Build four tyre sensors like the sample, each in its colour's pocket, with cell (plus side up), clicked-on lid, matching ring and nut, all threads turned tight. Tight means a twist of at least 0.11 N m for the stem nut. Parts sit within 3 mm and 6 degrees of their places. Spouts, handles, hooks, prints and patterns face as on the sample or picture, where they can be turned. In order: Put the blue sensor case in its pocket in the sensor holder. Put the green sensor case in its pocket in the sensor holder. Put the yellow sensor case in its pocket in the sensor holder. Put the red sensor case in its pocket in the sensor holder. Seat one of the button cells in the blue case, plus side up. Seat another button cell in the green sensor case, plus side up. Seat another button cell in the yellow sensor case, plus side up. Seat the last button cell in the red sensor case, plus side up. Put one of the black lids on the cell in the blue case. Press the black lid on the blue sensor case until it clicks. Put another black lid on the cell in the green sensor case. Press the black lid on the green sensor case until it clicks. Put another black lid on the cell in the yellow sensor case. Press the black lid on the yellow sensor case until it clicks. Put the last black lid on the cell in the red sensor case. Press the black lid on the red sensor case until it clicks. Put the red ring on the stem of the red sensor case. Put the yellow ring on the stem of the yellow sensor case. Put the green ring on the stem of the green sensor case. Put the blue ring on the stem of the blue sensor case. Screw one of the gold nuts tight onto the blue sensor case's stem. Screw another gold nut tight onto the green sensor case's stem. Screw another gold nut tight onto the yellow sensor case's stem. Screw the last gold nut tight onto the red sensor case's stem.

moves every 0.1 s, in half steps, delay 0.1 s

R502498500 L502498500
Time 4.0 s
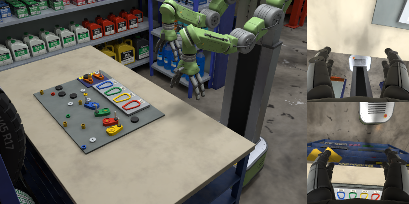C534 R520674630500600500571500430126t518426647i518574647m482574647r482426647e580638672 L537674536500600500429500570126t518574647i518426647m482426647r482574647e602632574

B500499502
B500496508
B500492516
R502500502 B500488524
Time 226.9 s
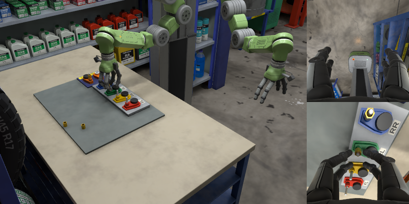C534 R448686568500600500548500588025t518480647i518520646m482520647r482480647e505641616 L636687544500600500414500448126t518574647i518426647m482426647r482574647e615646615

R502500521500386500500t500503500i500498501m500497500r500503500e509502508
R499498518500406500500t500505500i500496501m500495500r500505500e505500505
R498498512500432500500t500505500i500496500m500495500r500505500e502502502
R499498508500462500500t500505500i500494500m500495500r500505500e500504500
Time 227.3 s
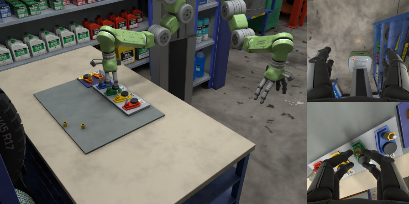C534 R448686571500600500467500594019t518483647i518518647m482517647r482483647e507641618 L636687544500600500414500448126t518574647i518426647m482426647r482574647e615646615

R499500504500492500500t500502499i500496499m500497499r500503499
R502498498500530500500t500506498i500490497m500491497r500509497
R503498492500566500500t500511495i500484493m500484493r500515493
R503498486500596500500t500514494i500480491m500482492r500518492
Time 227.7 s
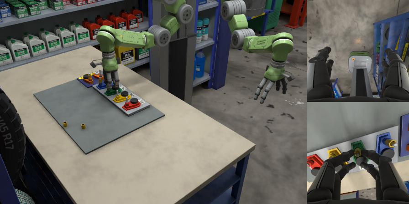C534 R448686571500600500471500596012t518486646i518514646m482510645r482490645e506643617 L636687544500600500414500448126t518574647i518426647m482426647r482574647e615646615

R501500484500614500500
R497500483500622500500e488512488
R492500486498622500500e488502488
R488500488500624500500e488498490
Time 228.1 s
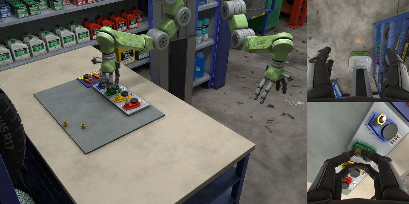C534 R448687568500600500539500592010t518487646i518513646m482506643r482494643e504646615 L636687544500600500414500448126t518574647i518426647m482426647r482574647e615646615

R485500491500624500500e486500487
R485500493500624500500e486506489 Le500498498
R482500497500624500500e486504489
R481500503500624500500e487502492
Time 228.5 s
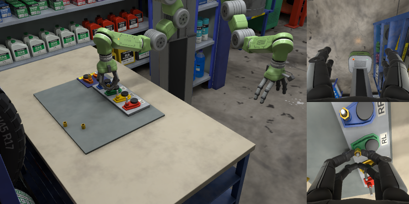C534 R445687566500600500596500529010t518487646i518513646m482506643r482494643e502646613 L636687544500600500414500448126t518574647i518426647m482426647r482574647e615646615

R482500507500624500500e491500496
R484500511500624500500e492502499
R485500514500624500500e494502501
R489500516500624500500e497502504
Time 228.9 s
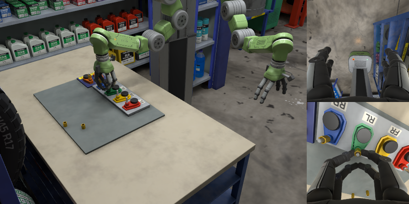C534 R441687566500600500576500435010t518487646i518513646m482506643r482494643e499646612 L636687544500600500414500448126t518574647i518426647m482426647r482574647e615646615

R492500519500624502500e501502504
R496500522500624502500e505502507
R500500520500624500500e506502509
R504500521500624500500e508500510
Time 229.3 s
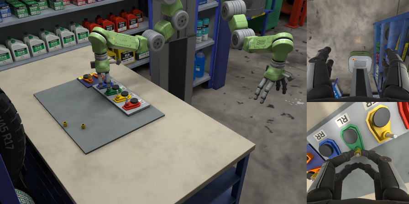C534 R439687570500600500509500400010t518487646i518513646m482506643r482494643e499646613 L636687544500600500414500448126t518574647i518426647m482426647r482574647e615646615

R509500520500624500500e512502510
R511500518500624500500e514502511
R514500515500622500500e516502511
R516500511500622500500e515506509
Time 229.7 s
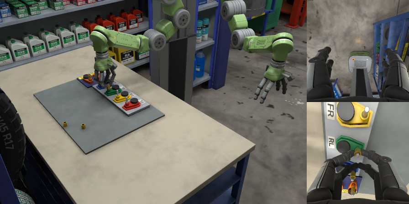C534 R441687573500600500429500430010t518487646i518513646m482506643r482494643e501646615 L636687544500600500414500448126t518574647i518426647m482426647r482574647e615646615

R519500508500622500500
R518500503500608500500
R514500501500586500500
R508500501500552500500
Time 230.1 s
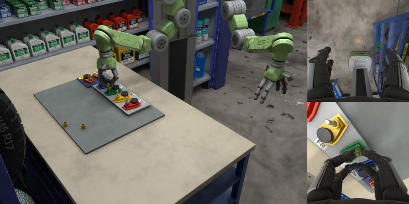C534 R444687574500600500400500506010t518487646i518513646m482506643r482494643e504649616 L636687544500600500414500448126t518574647i518426647m482426647r482574647e615646615

hold
hold
R500500502
Rt500510496i500486494m500492496r500508496
Rt500503499i500495498m500497499r500503499
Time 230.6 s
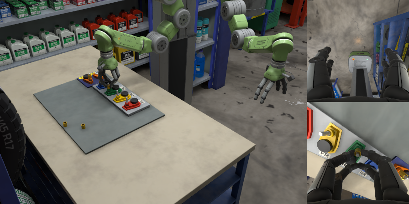C534 R445687574500600500404500528010t518487646i518513646m482506643r482494643e504650616 L636687544500600500414500448126t518574647i518426647m482426647r482574647e615646615

R500498502500496500500t500499500i500501500m500501500r500499500
R497498504500476500500t500499500i500501500m500501500r500499500
R493498505500448500500t500498500i500501500m500502500r500498500
R487498504500416500500t500498500i500502500m500502500r500498500
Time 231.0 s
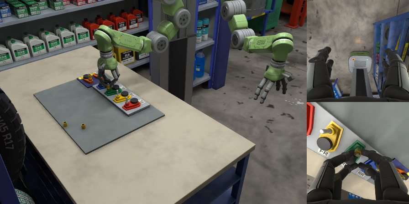C534 R445687574500600500401500517014t518486646i518515646m482507644r482493643e504650616 L636687544500600500414500448126t518574647i518426647m482426647r482574647e615646615

R484496499500390500500t500495500i500505500m500507501r500493501
R483496495500378500500t500495500i500506500m500509502r500491502e493472495
R483498493498376500500i500504500m500509502r500491502e493470495 Le500494502
R488500490498376500500m500507502r500493502e493474495 Le500498500
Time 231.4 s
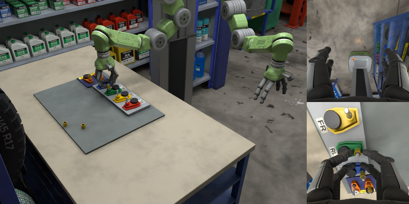C534 R441687573500600500418500443024t518480646i518520646m482514645r482486645e502646615 L636687544500600500414500448126t518574647i518426647m482426647r482574647e615646615

R490500488500376502500e493480493
R495496485500376502500m500503501r500497501e493482493 Le500498500
R499498484500376500500e493490493
R503498484500376500500e495498493
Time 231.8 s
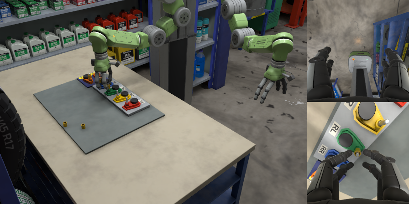C534 R439687570500600500492500400026t518480646i518521646m482520646r482480646e501641614 L636687544500600500414500448126t518574647i518426647m482426647r482574647e615645616

R505498485498376500500e499500494
R509498485498376500500e501498496
R514498488500376500500e504502499
R518498493500376502500e508502501
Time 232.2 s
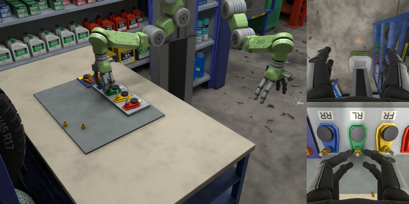C534 R441687566500600500572500431026t518480646i518521646m482520647r482480646e500640613 L636687544500600500414500448126t518574647i518426647m482426647r482574647e615645616

R519498495500376500500e509504504
R520498500500374500500e511502506
R519500506500374500500e513504508
R519498510500374500500e514504511
